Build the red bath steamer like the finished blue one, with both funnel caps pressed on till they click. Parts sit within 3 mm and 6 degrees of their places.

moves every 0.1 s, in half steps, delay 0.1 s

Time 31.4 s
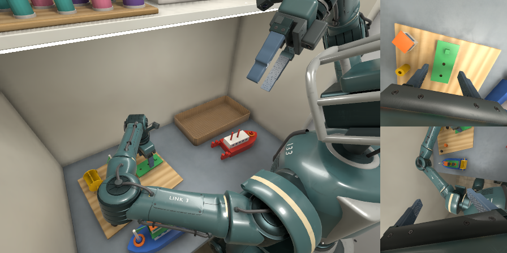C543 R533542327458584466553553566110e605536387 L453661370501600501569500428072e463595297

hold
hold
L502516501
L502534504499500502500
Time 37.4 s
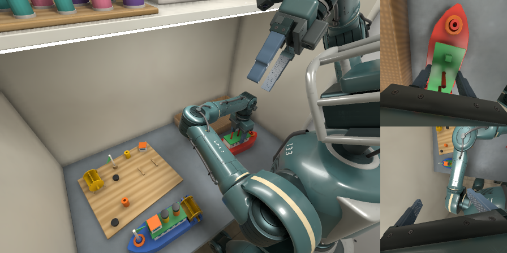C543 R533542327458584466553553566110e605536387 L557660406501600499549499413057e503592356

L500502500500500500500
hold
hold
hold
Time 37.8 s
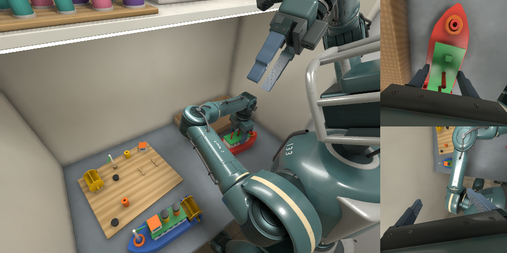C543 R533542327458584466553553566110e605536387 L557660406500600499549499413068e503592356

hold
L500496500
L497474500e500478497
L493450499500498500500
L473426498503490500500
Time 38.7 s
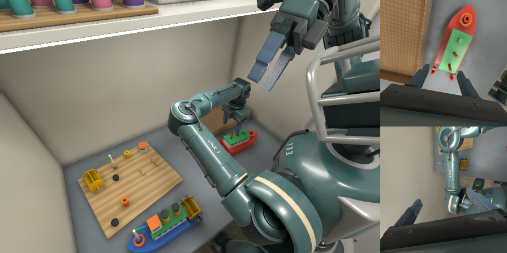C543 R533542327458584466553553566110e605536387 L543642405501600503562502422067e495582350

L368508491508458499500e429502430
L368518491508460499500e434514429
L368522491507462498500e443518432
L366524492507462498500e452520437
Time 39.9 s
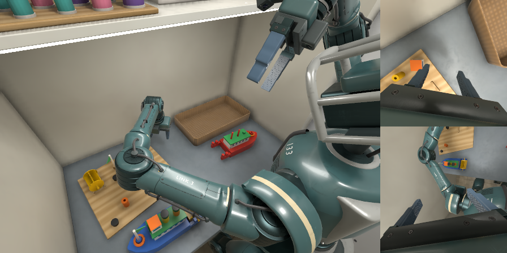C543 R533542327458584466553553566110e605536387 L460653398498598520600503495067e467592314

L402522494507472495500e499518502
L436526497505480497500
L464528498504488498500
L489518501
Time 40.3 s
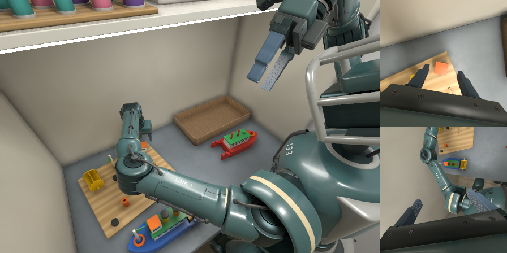C543 R533542327458584466553553566110e605536387 L442659397498597524599499513067e467596313

L497506500
hold
hold
L500514500499500502493
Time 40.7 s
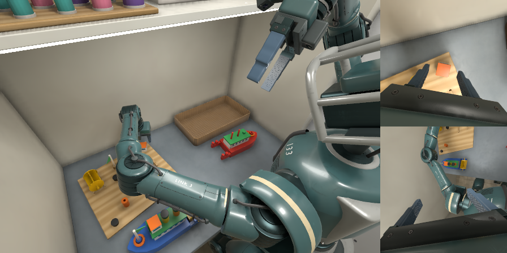C543 R533542327458584466553553566110e605536387 L442660397498597524599499514067e467597314

L503530500499498502500
L503542500
L500542500500500500493
L500534500
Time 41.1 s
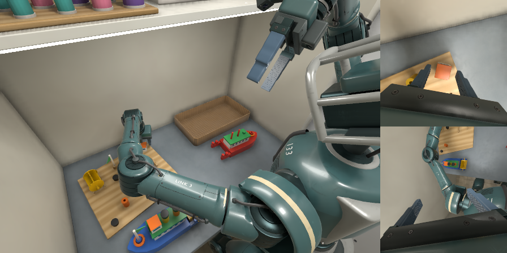C543 R533542327458584466553553566110e605536387 L442666397497597523599500515056e467599314

L500524500502500501496
L500512500
L500504500500500500500
hold
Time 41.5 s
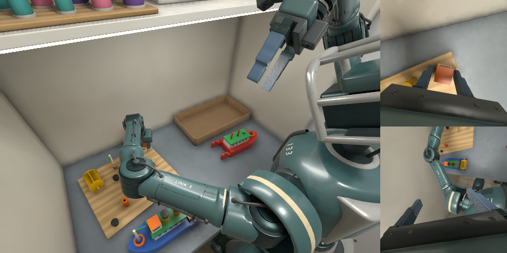C543 R533542327458584466553553566110e605536387 L442671397496597524599500515049e467602314

hold
L500500500500500500493
hold
L500500500500500500493
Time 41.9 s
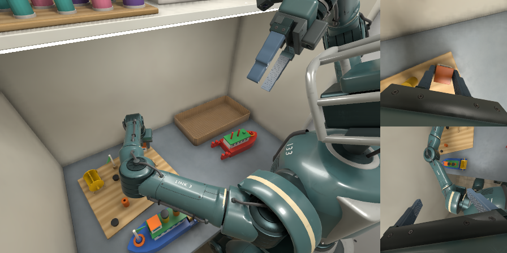C543 R533542327458584466553553566110e605536387 L442671397497597524599500515042e467602315

hold
L500500500500500500493
hold
L501496498500500500493
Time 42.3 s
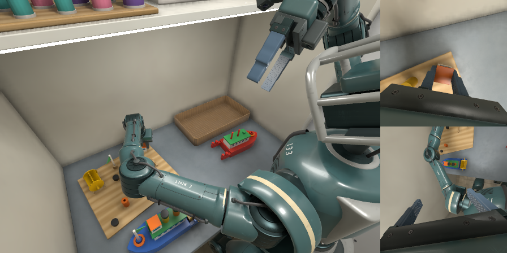C543 R533542327458584466553553566110e605536387 L442671397497597524599500515035e467602315

L510480501500504500500
L527460502500510500500
L560450507500518500500e498466487
L593452509500526500500
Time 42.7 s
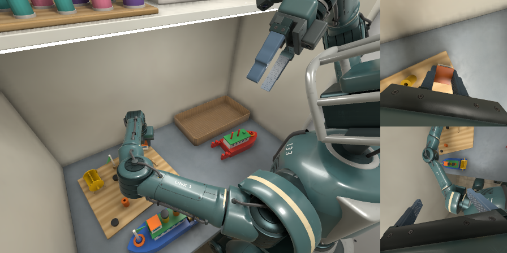C543 R533542327458584466553553566110e605536387 L446665397498597524600500510035e466600314

L616454513498532499500
L626454514498536499500
L627452515500536497500
L629452514501534498500e510472522
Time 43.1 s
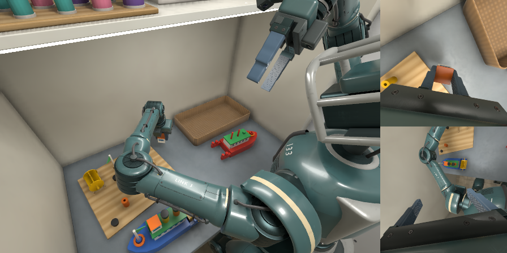C543 R533542327458584466553553566110e605536387 L470656400503597524599500487035e467594313

L629450514501534498500e515468532
L629452514500534500500e520468538
L629454514498534499500
L627452512498534499500
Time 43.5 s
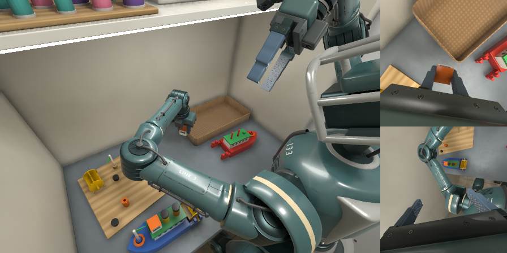C543 R533542327458584466553553566110e605536387 L496645403509597523593500463035e469588319

L627452512498536499500
L627452512501536498500e539472555
L629456514501534498500e547472559
L631460514501534498500e554476563
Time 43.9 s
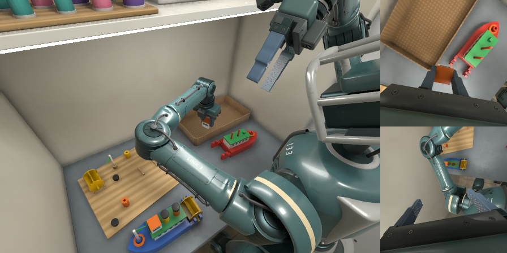C543 R533542327458584466553553566110e605536387 L523635406515597519581499441035e476583330

L631470514500536500500e561484567
L631484514500538500500e567492566
L627512512500536500500e568506565
L618540510501532498500e567520561
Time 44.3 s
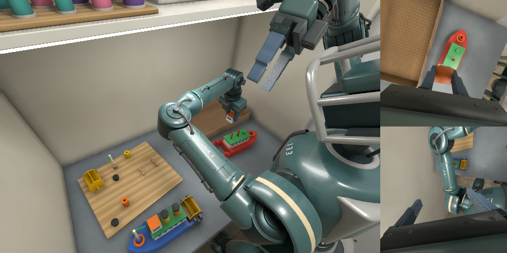C543 R533542327458584466553553566110e605536387 L550630409519597515562499422035e489579343

L586568508501524498500e548532545
L551580505501514498500
L523568504500506497500
L509548502
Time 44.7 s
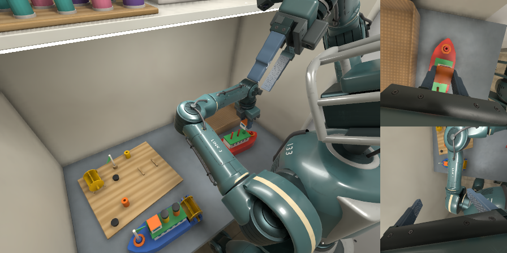C543 R533542327458584466553553566110e605536387 L566644411522597512550499413035e500585353

L500526500500500500500
hold
L500500500
hold
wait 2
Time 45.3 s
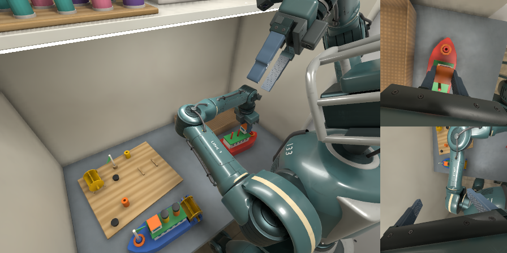C543 R533542327458584466553553566110e605536387 L567649411522597512550499413035e500589354

L500502500500500503500
L500506503502502504500
L500510503
L500514500
L500518500
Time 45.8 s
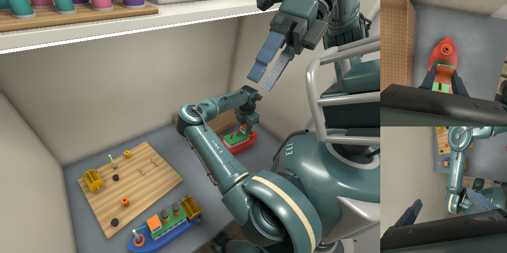C543 R533542327458584466553553566110e605536387 L567650411520597512549501413035e501589355

L500520500
hold
hold
hold
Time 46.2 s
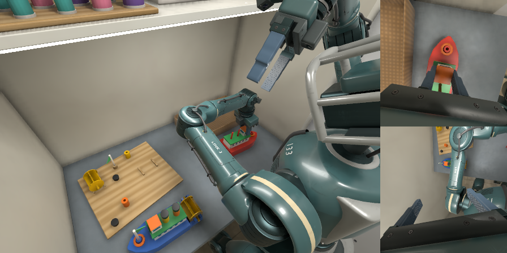C543 R533542327458584466553553566110e605536387 L567653411520597512549501413035e501591355

L500500500500500500511
hold
hold
hold
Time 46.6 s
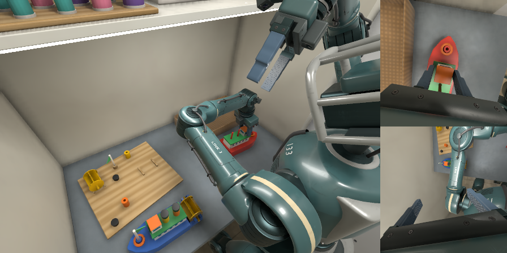C543 R533542327458584466553553566110e605536387 L567653411520597512549501413046e501591355

L500496500
L500474500
L494446500500498500500
L470424495500488500500e480456480
L440420490500478500500e461450463
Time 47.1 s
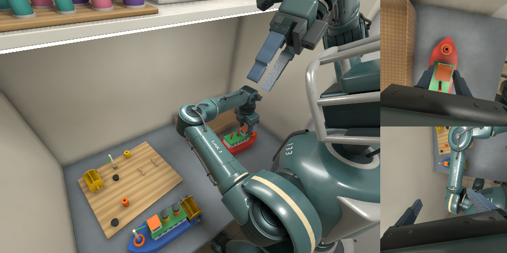C543 R533542327458584466553553566110e605536387 L566648411520597512549500413046e501589355

L401446483500464500500e438464446
L371484478498456499500e420484428
L357510476500456500500
L354520476500462500500
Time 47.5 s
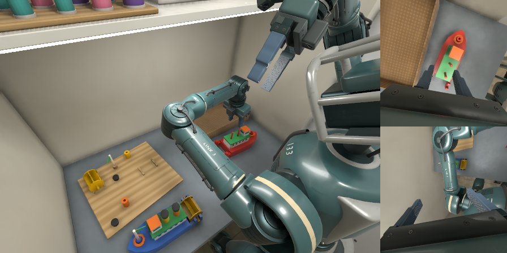C543 R533542327458584466553553566110e605536387 L548637408517597516568500427046e489581344

L355524475500466500500
L355524475500466500500e443514419
L356524473499466502500e454512422
L355522475499466502500e461516426
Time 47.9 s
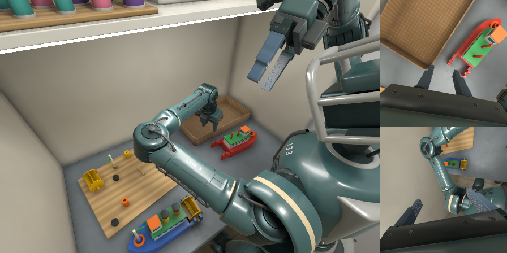C543 R533542327458584466553553566110e605536387 L518642403513597521585500447046e474585326

L355522475500466500500e467518429
L355522475500466500500e474516438
L355522475500466500500e481516446
L355522475500466500500e486516456
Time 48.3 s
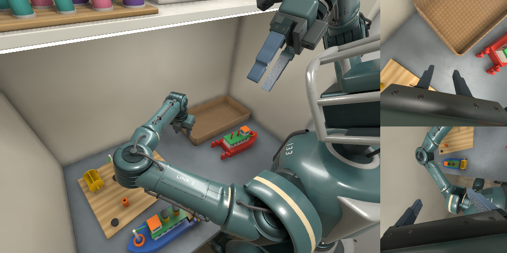C543 R533542327458584466553553566110e605536387 L488646397508597523595500469046e467588312

L355524475500464500500e489518464
L356524473500464500500e492518472
L356522473500466500500e495518488
L358522474500466500500e498516499
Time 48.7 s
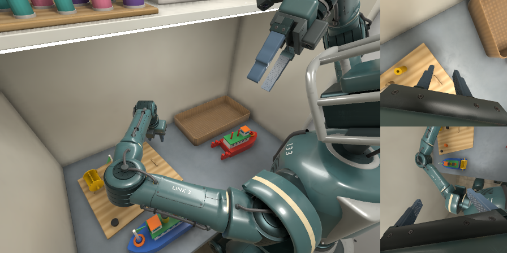C543 R533542327458584466553553566110e605536387 L457651391502597524600499494046e464592304

L371520478502468501500
L394522482500472503500
L430526489499480502500
L463528497500486500500
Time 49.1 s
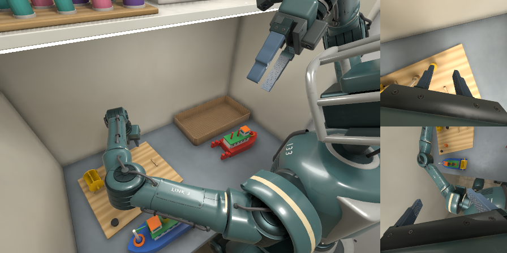C543 R533542327458584466553553566110e605536387 L431656385497597524599499517046e464595305

L486520501
L497508500
hold
hold
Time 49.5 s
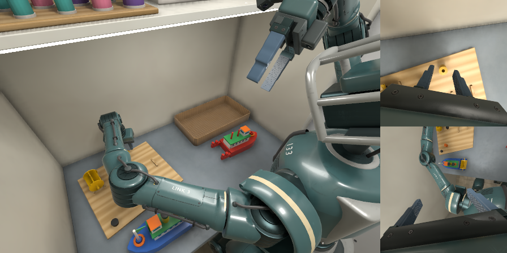C543 R533542327458584466553553566110e605536387 L426660385495597524597499523046e465598307

hold
hold
L500514500499500502492
L501532498
L501544498
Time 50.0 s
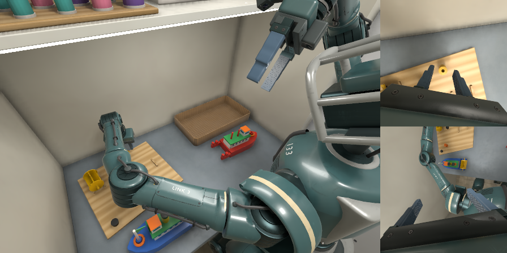C543 R533542327458584466553553566110e605536387 L426660385495597524597499523042e465598307

L500544497
L500534500
L500524500
hold
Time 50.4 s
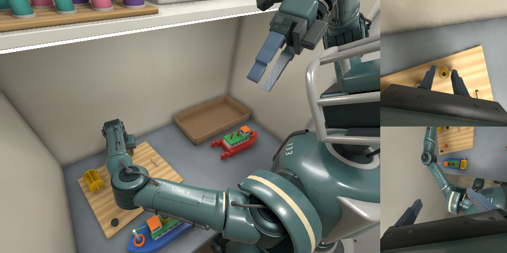C543 R533542327458584466553553566110e605536387 L426669384495597523597500523038e465602307

L500504500
hold
hold
L500500500500500500493
hold
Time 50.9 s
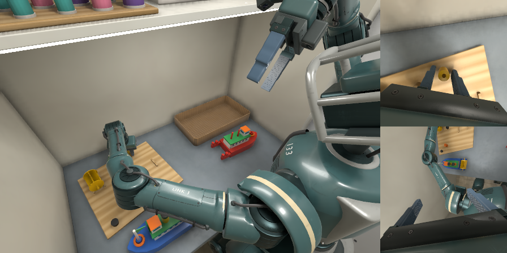C543 R533542327458584466553553566110e605536387 L426670384495597523597500523038e465603308

hold
L500500500500500500493
hold
L500500500500500500493
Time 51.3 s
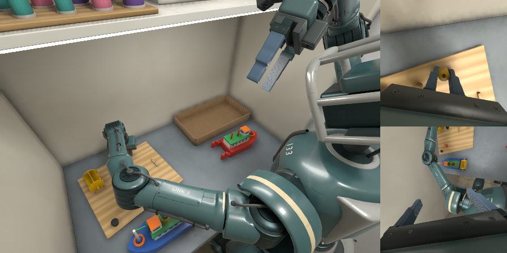C543 R533542327458584466553553566110e605536387 L426670384495597523597500523024e465603308

hold
hold
L504486501500502500500e498486499
L513464503500504500493
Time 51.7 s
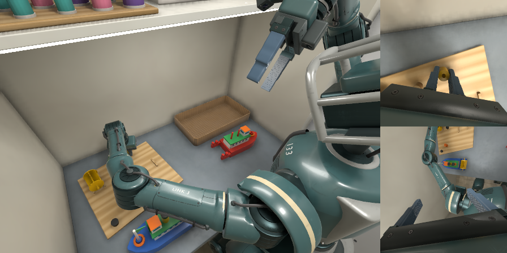C543 R533542327458584466553553566110e605536387 L426670384495597523597500523023e465603308

L539448507500514500500
L579448513500528500500
L613458516500538500500
L633466521500538500500e498476490
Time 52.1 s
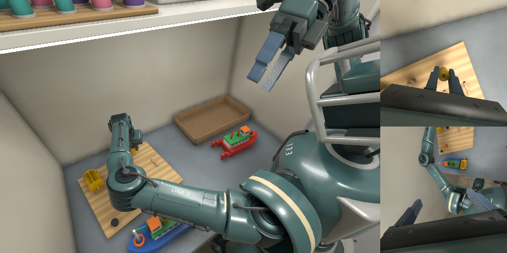C543 R533542327458584466553553566110e605536387 L437661387497597524600500509023e464598305

L642472523498538499500e502478501
L645474525500538497500e504482514
L646474524500538497500e507482525
L645474523500538500500e509484532
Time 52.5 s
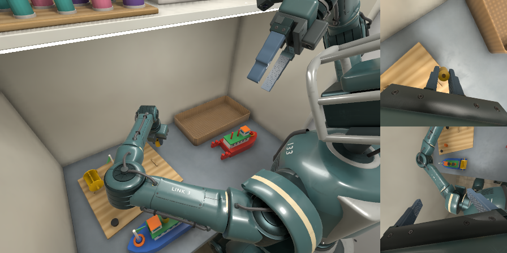C543 R533542327458584466553553566110e605536387 L466655392504597524598500482023e464593304

L645474523500540500500e513486543
L643474524501538498500e518482553
L645474523500538497500e524478561
L645472523498538499500
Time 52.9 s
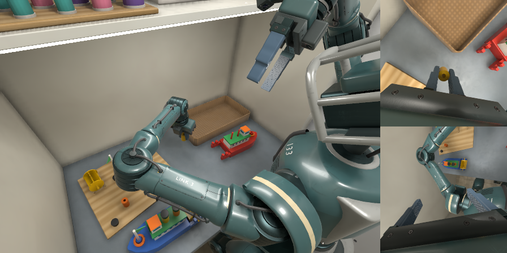C543 R533542327458584466553553566110e605536387 L496649397511597522590500456023e467590313

L643474521500538500500
L642474523500538500500
L642474523500538500500e554484581
L642474523501538498500e564482582
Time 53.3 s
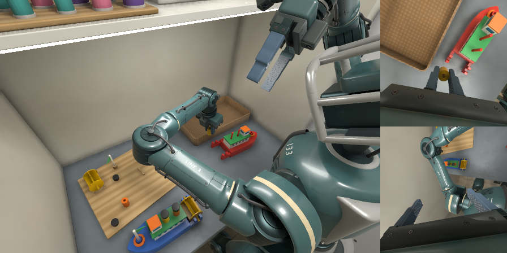C543 R533542327458584466553553566110e605536387 L526644402516597518574500433023e475586328

L636476520501536498500e566482573
L619480519501532498500
L590492512500526500500
L557510507500518500500
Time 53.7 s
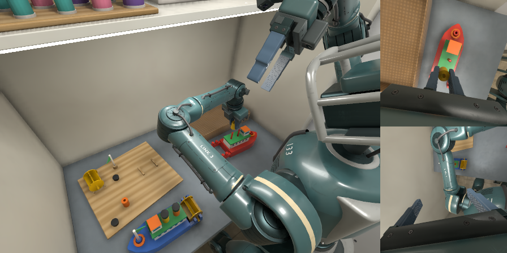C543 R533542327458584466553553566110e605536387 L553639406520597514555500417023e488583344

L527518505501510498500
L509512502
L500502500500502500500
hold
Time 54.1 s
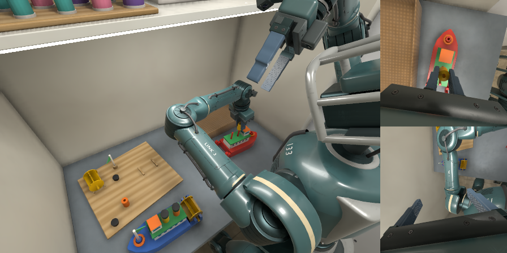C543 R533542327458584466553553566110e605536387 L558641407521597512550500413023e493585348

L500500500
L500502500
L500504500498500499500
L500508500
L500510500
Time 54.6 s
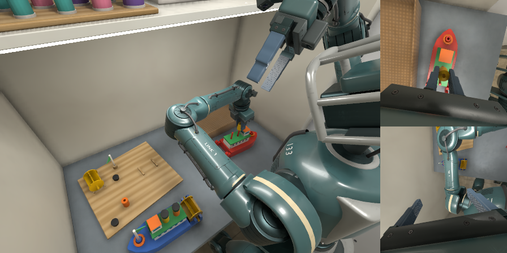C543 R533542327458584466553553566110e605536387 L558642407521597512549500413023e493585349

L500518500
L500524500
L500532500
L500538500
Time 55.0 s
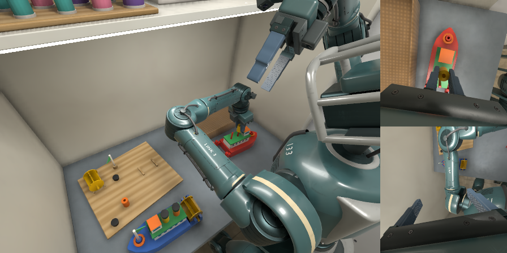C543 R533542327458584466553553566110e605536387 L558645407522597511549499413023e493587349

L500538497
L501528498
L500518500
Le500498500
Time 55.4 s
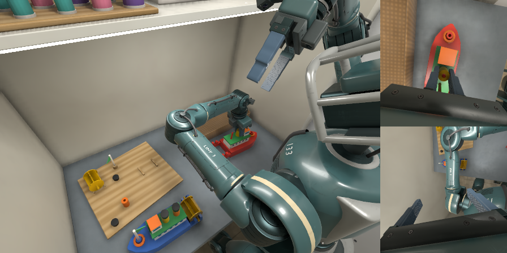C543 R533542327458584466553553566110e605536387 L558652407522597511549499413023e493591349

hold
hold
L500500500
L500500500500500500515
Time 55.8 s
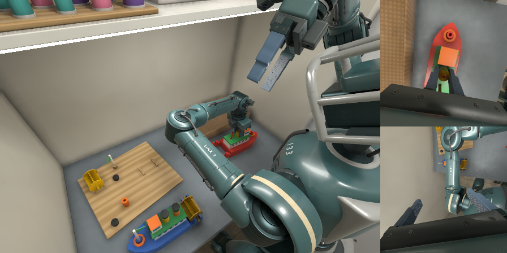C543 R533542327458584466553553566110e605536387 L558653407522597511549499413023e493591350

hold
hold
hold
L500486500
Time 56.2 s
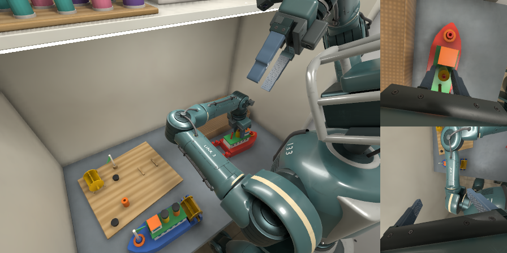C543 R533542327458584466553553566110e605536387 L558653407522597511549499413038e493591350

L500462500
L493432496498496499500
L481408489497494500500e490452481
L456408472490486502500e476450466
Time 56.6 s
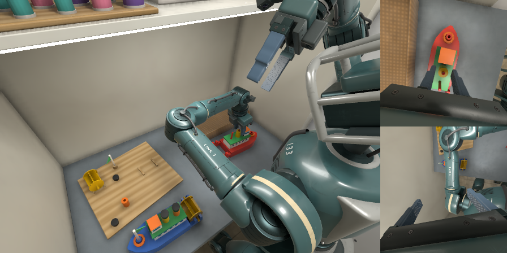C543 R533542327458584466553553566110e605536387 L558646406522597511550499413038e492587349

L423430449482476503500e457458446
L399464430476466503500e441474430
L388494424475464505500e440490426
L387514423475466507500e441506425
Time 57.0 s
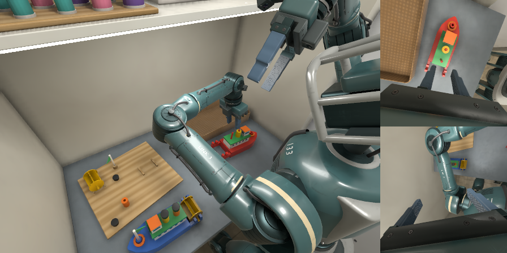C543 R533542327458584466553553566110e605536387 L544631397520598504563491423038e484579338

L384526423478470507500e445510420
L384530423481474507500e449512416
L384532423482476508500e454516412
L384532423481476510500e461516413
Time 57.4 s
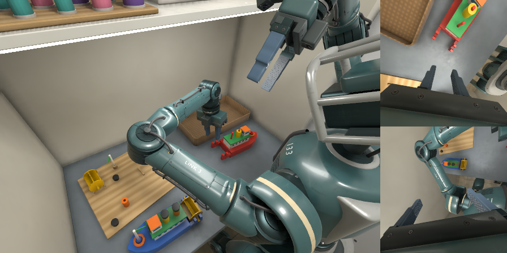C543 R533542327458584466553553566110e605536387 L521635381516599493579483441038e472580321

L384530423481476510500e469518417
L384528423482478511500e476516421
L387530423482478511500e480520422
L386530424484478512500e486518427
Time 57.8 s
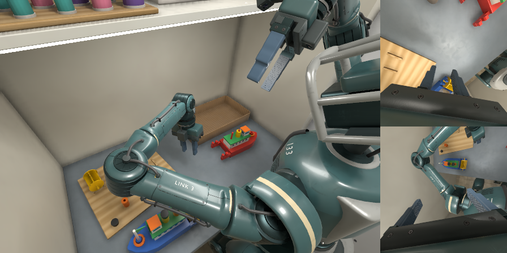C543 R533542327458584466553553566110e605536387 L497641365512598483588482457038e466584304

L386528424484478512500e491516434
L384528423483478514500e494516439
L384528423483478514500e498514448
L383528424483480514500
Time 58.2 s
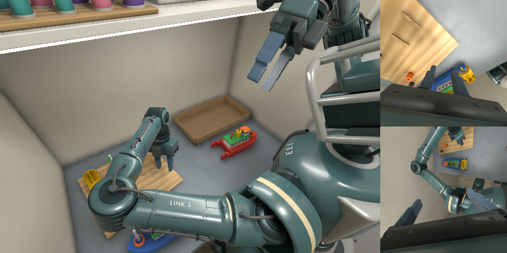C543 R533542327458584466553553566110e605536387 L473647348507596473595485474038e463588289

L384526426483480517500
L392526430483480517500
L406526437484482515500
L429528454488486514500
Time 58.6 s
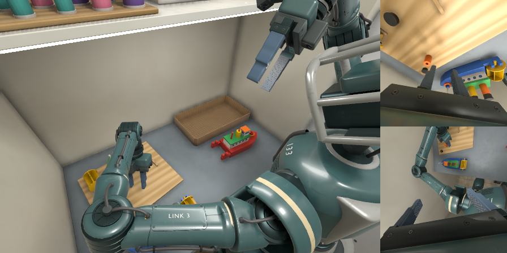C543 R533542327458584466553553566110e605536387 L450653332503593462599493490038e463591281

L456530472492492509500
L478526489495496506500e499502507
Le500494506
hold
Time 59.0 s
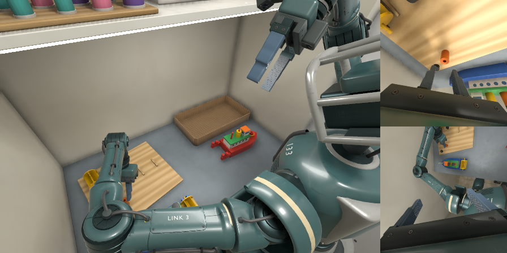C543 R533542327458584466553553566110e605536387 L440659325500590456600498498038e463593280

hold
hold
L502516501
L502532501503502500500
